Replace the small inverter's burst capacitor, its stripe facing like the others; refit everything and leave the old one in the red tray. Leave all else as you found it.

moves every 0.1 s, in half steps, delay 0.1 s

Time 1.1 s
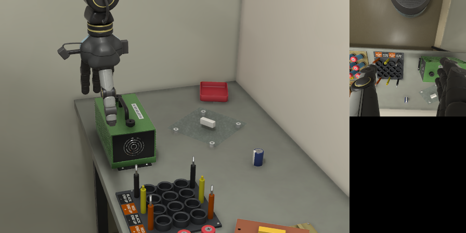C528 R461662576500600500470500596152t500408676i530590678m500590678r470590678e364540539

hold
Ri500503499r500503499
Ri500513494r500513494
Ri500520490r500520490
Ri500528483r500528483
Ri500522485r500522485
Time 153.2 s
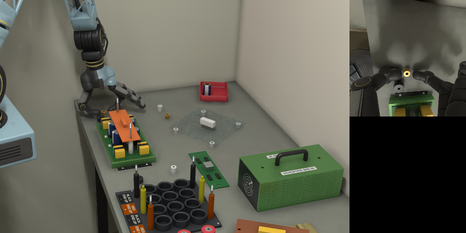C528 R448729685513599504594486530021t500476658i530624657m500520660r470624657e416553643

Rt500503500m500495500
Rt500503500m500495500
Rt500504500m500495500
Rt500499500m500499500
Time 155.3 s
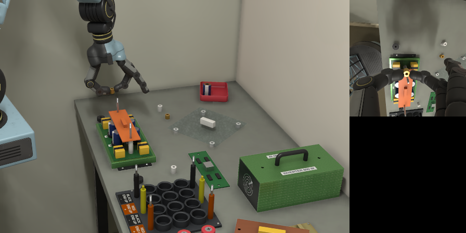C528 R460696663513599505594486530010t500479657i530598675m500513660r470595676e411531603

R516488471i500497501m500489494
R508500485t500505498m500492496r500499501
Rt500503499m500495498
Ri500501500r500501500
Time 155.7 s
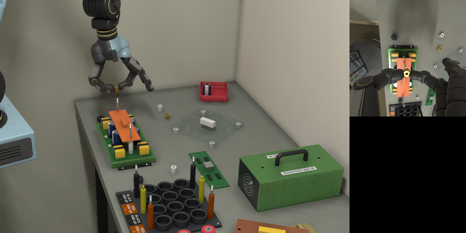C528 R463693658513599504594486530010t500480657i530595676m500513660r470595676e411530600

Ri500502499r500502499
Ri500502499
hold
hold
R502502500
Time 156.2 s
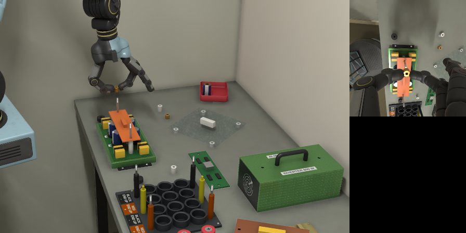C528 R463693658513599504594486530011t500479658i530597675m500513660r470596675e411531601

R502506500
R504510497500500502500
R502512498
R504512497500500502500
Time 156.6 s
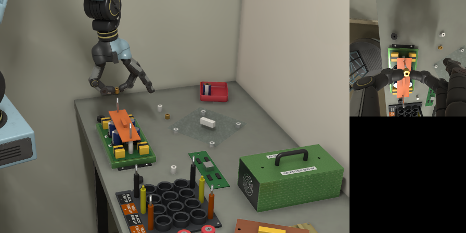C528 R463695657512599504594487530011t500479658i530597675m500513660r470596675e413531601

R502512500498500502500
R500510500
R500510500
R500510500
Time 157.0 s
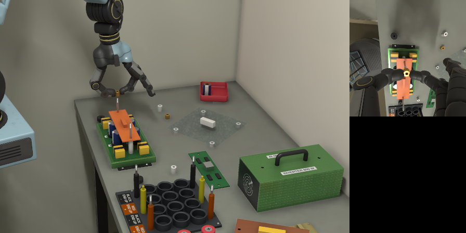C528 R463697657511599503595488530011t500479658i530597675m500513660r470596675e414532603

R500512500
R500514500
R500512498
R500512498
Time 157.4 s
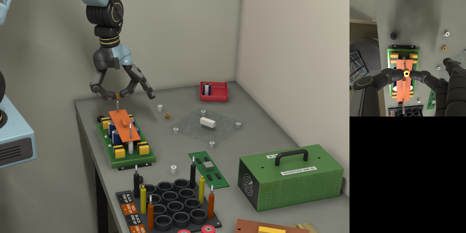C528 R463700657511599503595488530011t500479658i530597675m500513660r470596675e416533605

R500512500
R500512500
R500512500
R500512500
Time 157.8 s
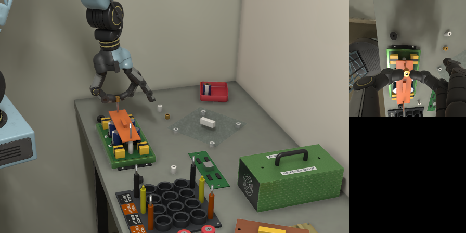C528 R463702657511599503595488530011t500479658i530597675m500513660r470596675e417534607

R500512500
R500512500
R500512500
R500512500
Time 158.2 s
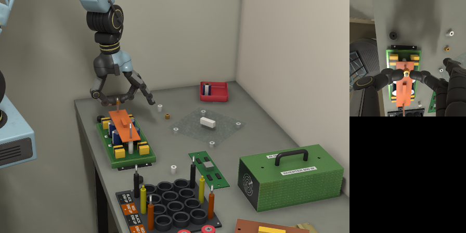C528 R463705657511599503595488530011t500479658i530597675m500513660r470596675e419535609

R500512500
R500512500
R500512500
R500512500
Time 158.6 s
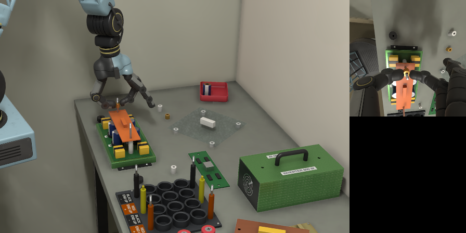C528 R463707657511599503595488530011t500479658i530597675m500513660r470596675e420536610

R500512500
R500512500
R500512500
R500512500
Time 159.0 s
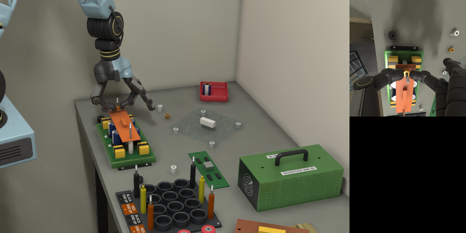C528 R463710657511599503595488530011t500479658i530597675m500513660r470596675e421538613

hold
R500504500
R500500500
hold
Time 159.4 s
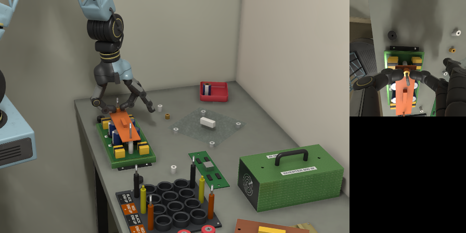C528 R463711657511599503595488530011t500479658i530597675m500513660r470596675e422538614

hold
Rt500502499m500496498r500501500
Rt500501500m500499500r500501500
Rt500499500m500501500r500499500
R500498500r500499500
Rt500499500
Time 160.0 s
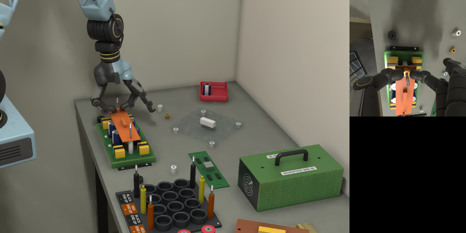C528 R463711657511599503595488530013t500478658i530597675m500515661r470596676e422538614

Rt500499500m500501500
R500498500t500496499m500504499
R500494500t500492499i500512494m500511499r500512494
R500482500t500490500i500517490m500512499r500520489
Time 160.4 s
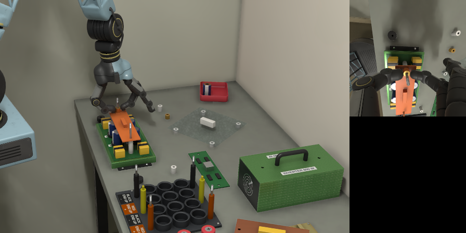C528 R463710657511599503595488530018t500476658i530597675m500517660r470597675e421538613

R500466500i500516490m500510500r500520488
R500440500t500496500i500516489r500514490
R500418500t500499500i500512491r500507494
R502408500i500509493r500505496e459466427
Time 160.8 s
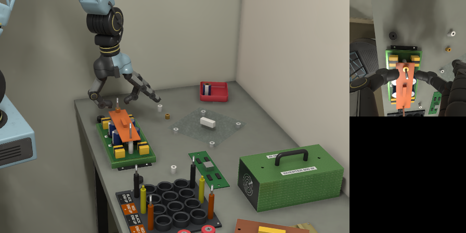C528 R463702657512599503595488530037t500468657i530619662m500528660r470618663e416533605

R508416503500496502500r500505496e467474438
R528448514500484500500i500504497e495490468
R545482530500474500500i500502498r500505496e527508502
R558520538500466500500
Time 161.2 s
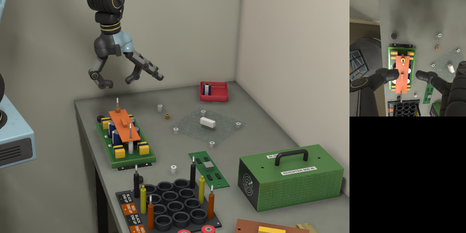C528 R465688658512599505593488534037t500468657i530624658m500529660r470622660e411530597

R567542541500464500500
R567556541500462500500i500502498
R567564541502462498500i500503497r500502498
R567566541502460498500
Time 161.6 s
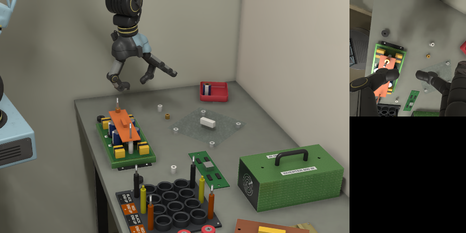C528 R479696667509599507580488559037t500468658i530622659m500529660r470623659e430538605

R567566541502460498500
R569566540502462498500r500503497
R567566541504462497500
R560562538504466497500
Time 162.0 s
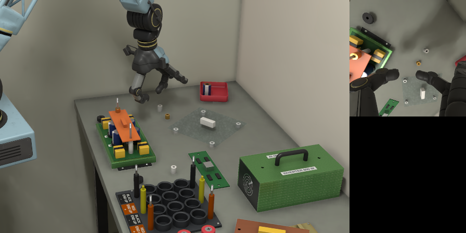C528 R493709675508599509562488578037t500468658i530622659m500529660r470623659e448551610

R549556531502470500500
R533546521502480500500
R520536511502490498500
R507520505502496498500
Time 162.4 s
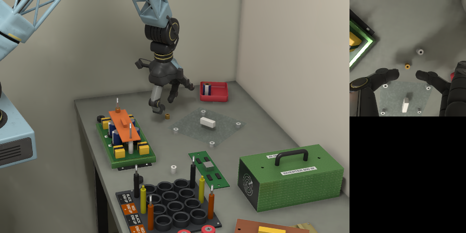C528 R502720681506599512546487588037t500468658i530622659m500529660r470622659e459560613

hold
hold
hold
R500498500
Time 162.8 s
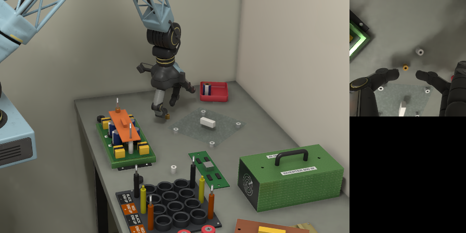C528 R502722681506599512545486588037t500468658i530622659m500529660r470622659e459561613

hold
hold
hold
R500512498t500502500i500503498m500498500r500502498
R500524498t500505500m500495500
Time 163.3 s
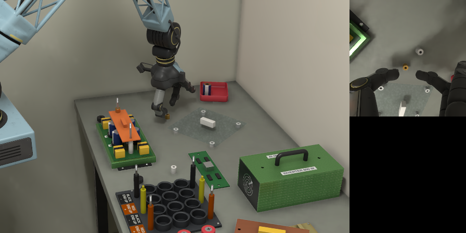C528 R502722681507599512545486588037t500468658i530623659m500529660r470622659e459561613

R498532498
R498530500t500504500m500495500
R498524498t500503500m500495500
R500516500t500503500m500495500
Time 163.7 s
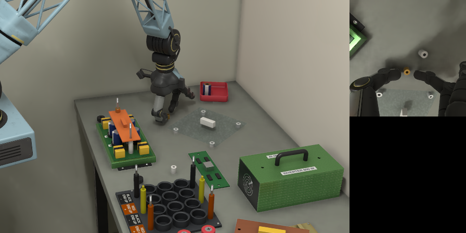C528 R502728681506599512545486588027t500473658i530624657m500523660r470621660e461564616

R500508500t500503500m500495500
Rt500504500m500495500
Rm500495500
Rt500504500m500495500
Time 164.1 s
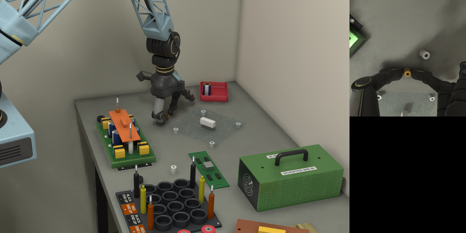C528 R502729681507599512545486588018t500476658i530625657m500517660r470621660e461565617

Rt500504500m500495500
Rt500504500m500495500
Rt500500499i500499501m500498498
Rt500502498i500494505m500494496r500499500
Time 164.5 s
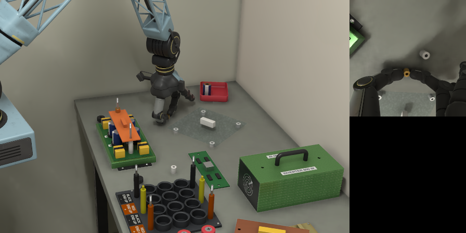C528 R502729681507599512545486588012t500479658i530625657m500514661r470621660e461565617

Rt500505496i500493506m500490493r500496503
Rt500506497i500492506r500493506
R500498500t500507497i500492506m500489495r500494504
R500492500i500492506m500490496r500496503
